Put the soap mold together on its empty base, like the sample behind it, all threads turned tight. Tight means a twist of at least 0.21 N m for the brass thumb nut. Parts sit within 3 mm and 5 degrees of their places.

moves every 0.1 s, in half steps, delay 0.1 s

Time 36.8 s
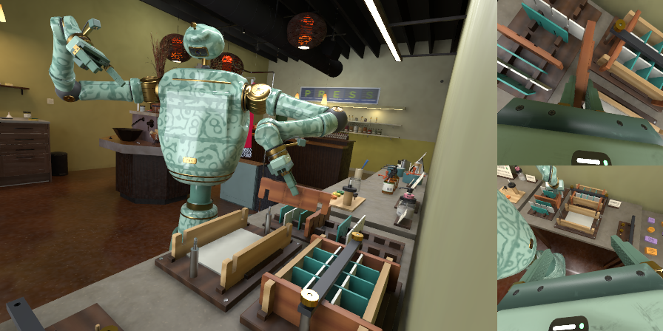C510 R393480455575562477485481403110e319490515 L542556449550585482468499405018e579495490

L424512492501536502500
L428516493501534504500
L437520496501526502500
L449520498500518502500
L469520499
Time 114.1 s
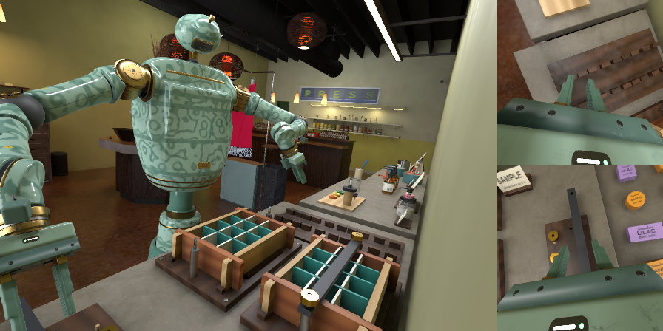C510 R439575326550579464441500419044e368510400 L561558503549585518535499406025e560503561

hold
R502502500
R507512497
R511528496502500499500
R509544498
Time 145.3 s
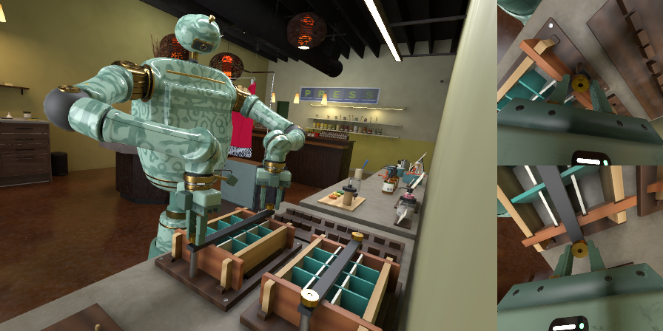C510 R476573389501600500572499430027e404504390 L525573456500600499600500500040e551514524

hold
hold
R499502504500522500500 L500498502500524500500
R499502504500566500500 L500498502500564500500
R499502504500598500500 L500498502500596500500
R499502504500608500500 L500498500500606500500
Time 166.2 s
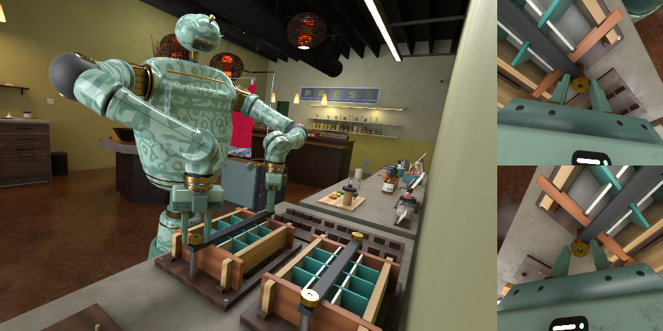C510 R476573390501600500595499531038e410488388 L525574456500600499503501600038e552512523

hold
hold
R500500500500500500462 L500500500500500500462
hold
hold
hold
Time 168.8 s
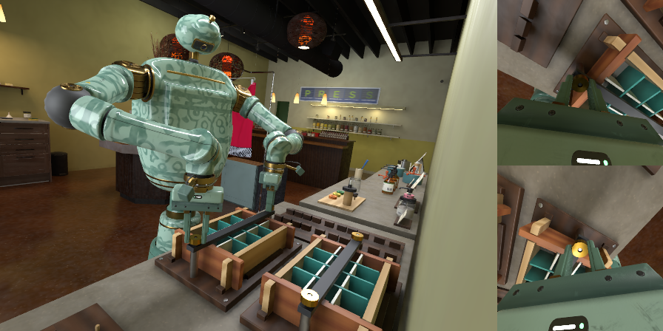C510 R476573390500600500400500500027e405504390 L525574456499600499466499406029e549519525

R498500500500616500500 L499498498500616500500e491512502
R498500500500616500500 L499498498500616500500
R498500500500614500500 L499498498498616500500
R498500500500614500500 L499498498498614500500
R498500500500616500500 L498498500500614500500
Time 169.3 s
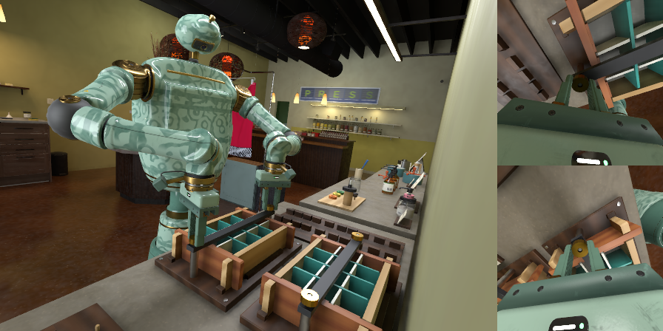C510 R476573390500600500450500587027e404510393 L525574456500600499402499482029e547521526

R498500501500616500500 L498498500500616500500
R496500501500608500500 L498498500500610500500e493512503
R496500501500568500500 L498498500500570500500
R496500501500526500500
hold
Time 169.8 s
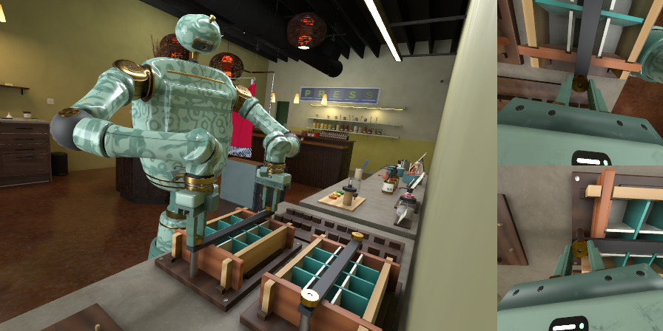C510 R476573389501600500538499592027e403516395 L525574456500600499426500567028e546523526

hold
R498500501500500500511 L498498500500500500510
hold
R498500501500498500500
hold
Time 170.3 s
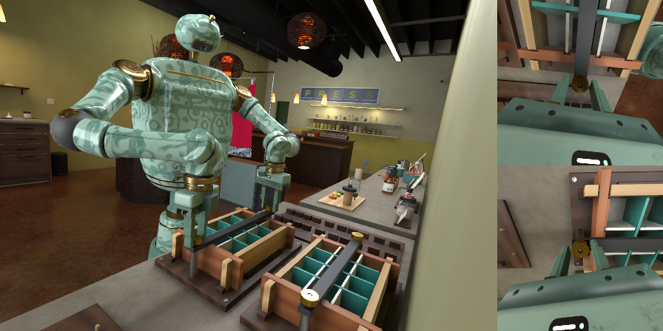C510 R476573389501600500541499591038e403516395 L525574456500600499427500569038e546523526

R500498502500492500500 L500500500500492500500
R500498500500454500500 L500500500500454500500
R500498500500410500500 L500500500500412500500
R500500500500388500500 L500500502498388500500
R500500500500384500500 L500500502500384500500
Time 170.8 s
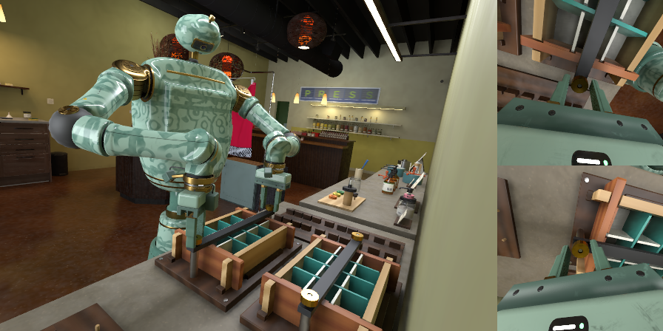C510 R476573389500600500499500600038e403512394 L525574456500600499406500533038e547522526

R500498500500384500500 L500498502500384500500e504496501
R500498500500384500500 L500498500500384500500
R500498502500384500500 L500500502500384500500
R500498502500386498500 L500498500500384500500
R500498500500386498500 L500498502500384500500
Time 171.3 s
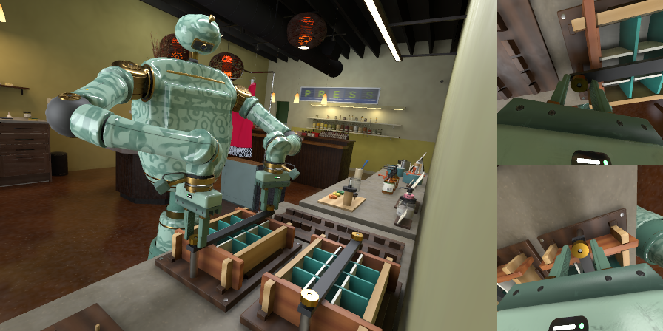C510 R476573390500600500418500558038e404507391 L525574456500600499418499443038e548521525

R498498500500384500500 L500500500500384500500
R500498500498384500500 L500500500500384500500e502496500
R500500500500384500500 L500498500500386500500
R500500502500384500500 L498498501500386500500
R500498500500384500500 L500500502500384500500
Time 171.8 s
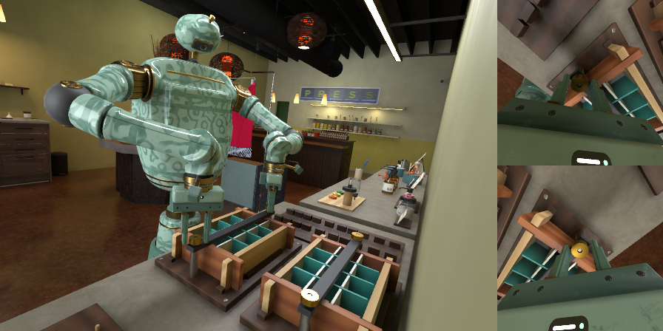C510 R476573389501600500409500459038e405501390 L525574456500600499508499400038e549518525

R500498500500386500500 L500500502500384500500
R500498502500386500500 L500498500500384500500
R500498502500384500500 L500498500500384500500e502496499
R500498500500384500500 L500498500500384500500
R500500500500384500500 L500500502500384500500
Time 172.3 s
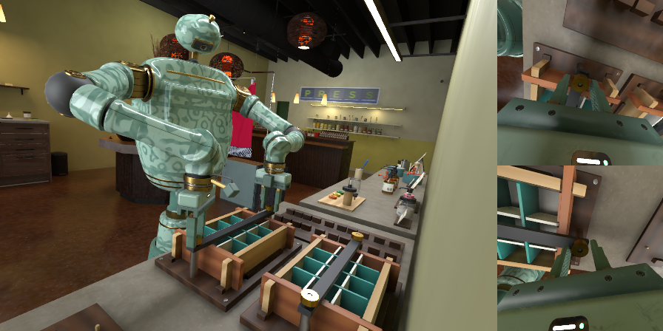C510 R476573390500600500490500400038e407496388 L525574456500600499590500457038e550516524

R500500500500384500500 L500500502500384500500
R498498500500384500500 L500500502500384500500
R498498501500384500500 L500498500500384500500
R500498502500384500500 L500498500500384500500e502496500
R500500500500386500500 L500500500498384500500
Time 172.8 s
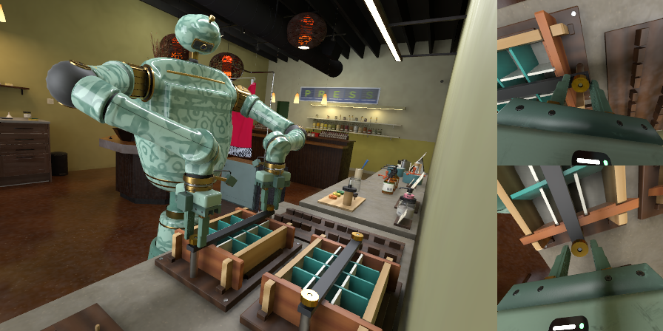C510 R476573390501600500587499451038e409490388 L525574456500600500576500565038e552513524

R500500500500384500500 L500500502498384500500
R500498500500392500500 L500498502500392500500
R500498502500430500500 L498498501500432502500
L498498500500474500500
L500500500500496500500
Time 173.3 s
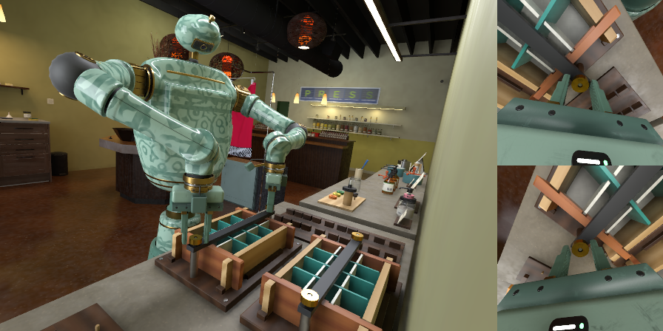C510 R476573389501600500596499529038e410487387 L525574456499600499505501600038e552512523

hold
hold
hold
R500500500500500500462 L500498502500500500462
hold
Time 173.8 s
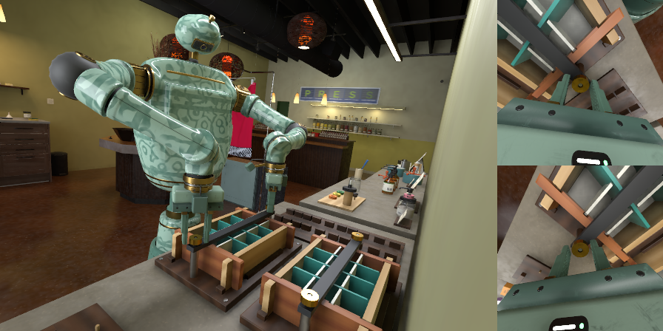C510 R476573390501600500595499531028e410487387 L525574456499600499503501600028e552512523

hold
hold
R498498500500524500500 L500498500500526500500
R498500501500566500500 L500498500500570500500
R498500501500598500500 L500500500500602500500
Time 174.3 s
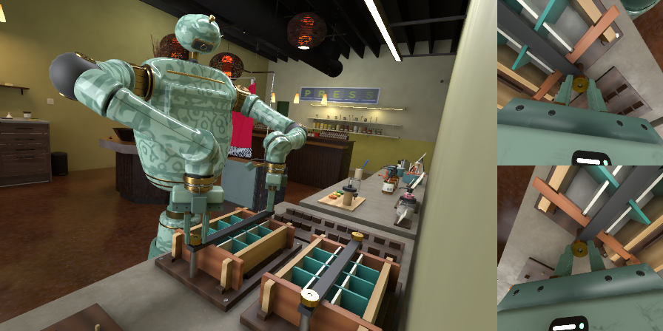C510 R476573389501600500599499511027e410488387 L525574456499600499525501597027e552512524

R498500501500610500500 L500500500500614500500
R500500502500610500500 L500500500500614500500e493514503
R500500502500610500500 L500498500500616500500
R500500500500610500500 L498498500500616500500
R500500500502610500500 L498498500500616500500
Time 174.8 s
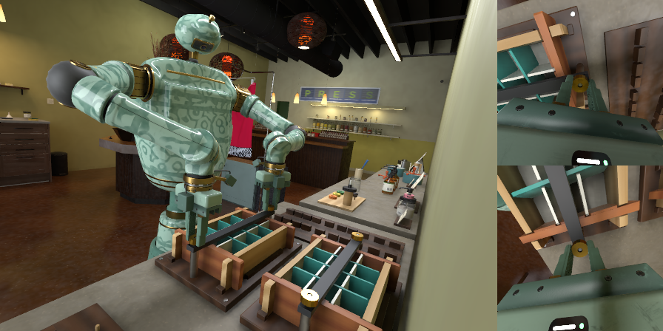C510 R476573390501600500571499429027e408492388 L525574456500600499593501538027e551514524

R500500500500610500500 L498498500500616500500
R500500500500610500500 L498498500500616500500
R500500500500610498500 L498498500500616500500e493512503
R500500500500612498500 L498498500500616500500
R500500500500610498500 L498498500500616500500
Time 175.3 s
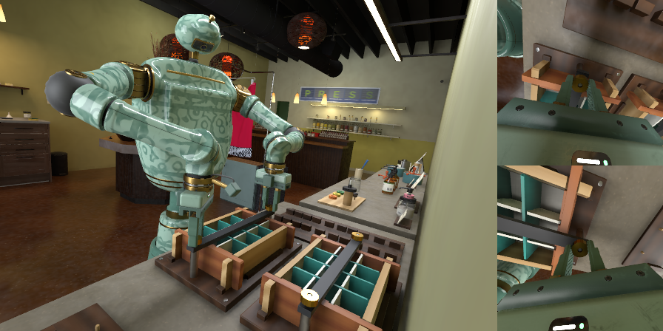C510 R476573390500600500479500402027e407496389 L525574456500600499579500439027e550516525

R500500500500610498500 L498498500500616500500
R500500500500610498500 L498498500500616500500
R500500500500610498500 L498498500500616500500
R498500500500610498500 L498498500500616500500e493512503
R498500500500610498500 L498498500500616500500
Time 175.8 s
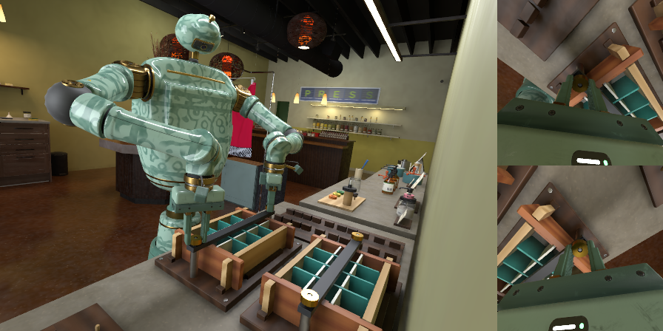C510 R476573390500600500407500464027e405501390 L525574456500600499487499401027e549518525

R498500500500610498500 L498498500500616500500
R498500500500610500500 L498498500500616500500
R498500500500610500500 L498498500500616500500
R498500500500610500500 L498498500500616500500
R498500500498612500500 L498498500500616500500e494512501
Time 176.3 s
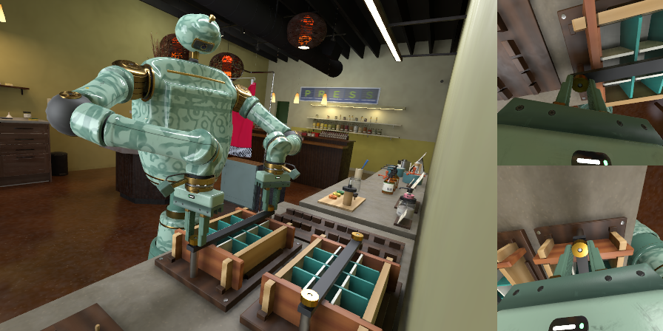C510 R476573390500600500419500559027e404507392 L525574456499600499408499462027e548520526

R498500500500612500500 L498498500500616500500
R498500500500588500500 L498498500500616500500
R498500501500548500500 L498498500500616500500
L498498500500590500500
L498498500500548500500
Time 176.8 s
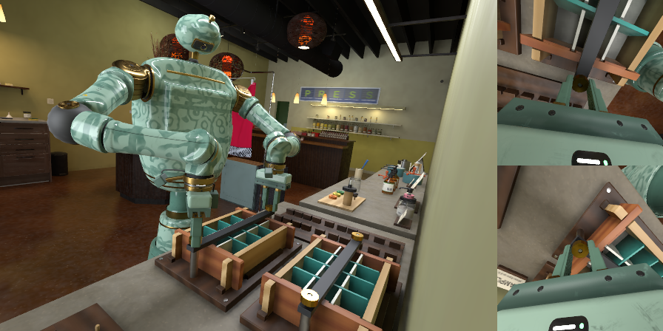C510 R476573389500600500474500597029e403512394 L525574456499600499422500563027e547523526

hold
hold
R500500500500502500526 L498498500500504500528
hold
hold
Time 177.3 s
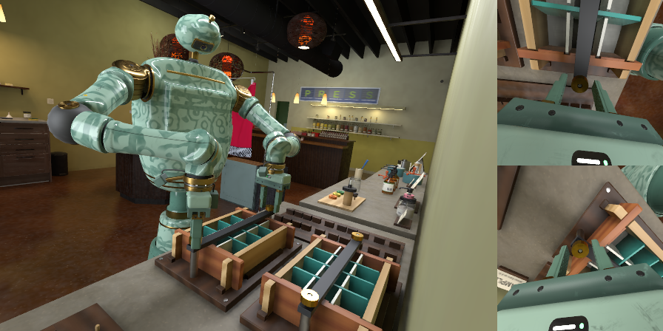C510 R476573389500600500475500597055e403512393 L525574456499600499427500568055e547523526

hold
R500494502 L501494502
R500468502 L501470502
R498440500 L500440502
R491416496 L500418510
R475408492 L500410525
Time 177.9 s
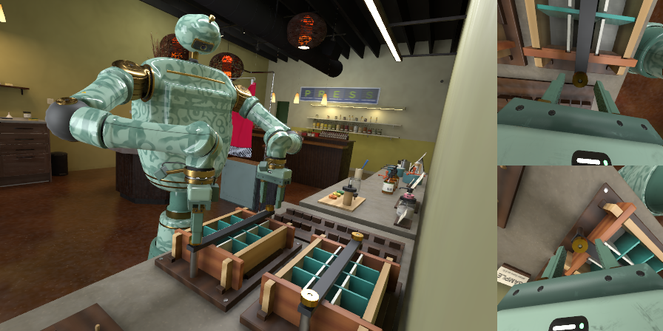C510 R476565389501600500475500597055e402507391 L525566456499600499427500568055e550516525

R452420487 L500420551
R433440480 L500440572e533462551
R429460477 L499462576
R435474479 L501474568
R450484484 L500484553
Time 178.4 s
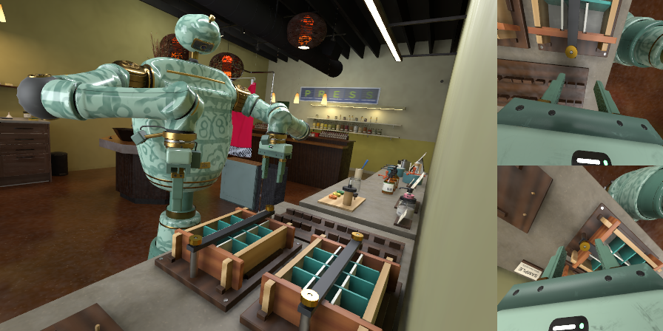C510 R462549385501600500475500597055e387498390 L525549471500600498427501569055e558507537

R465490490 L499490539
R483494494 L499496520
hold
hold
hold
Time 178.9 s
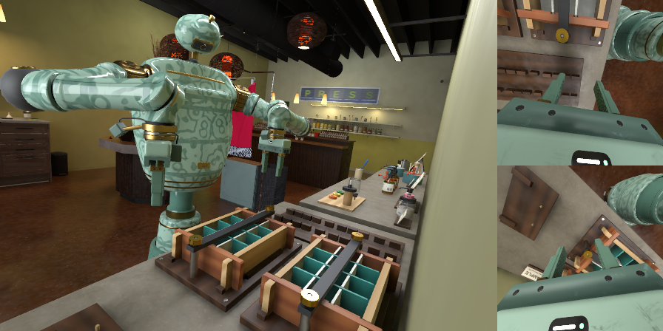C510 R455547383501600500475500597055e383496390 L525548478500600499427500568055e559505541

hold
hold
hold
hold
hold
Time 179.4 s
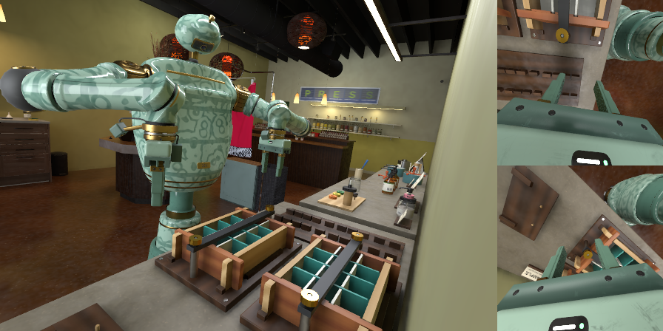C510 R456547383500600500475500597055e383496390 L525548477499600499427500568055e559505541

hold
hold
hold
hold
hold
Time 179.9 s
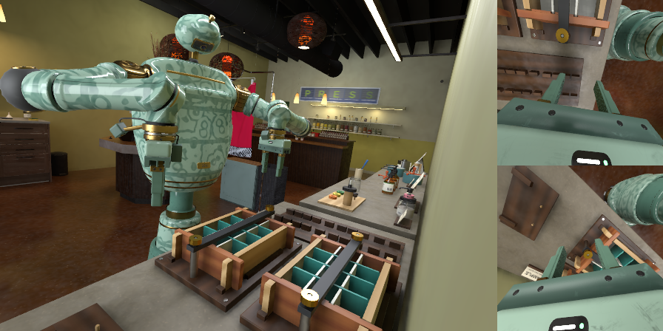C510 R456547383500600500475500597055e383496390 L525548477499600499427500568055e559505541

done
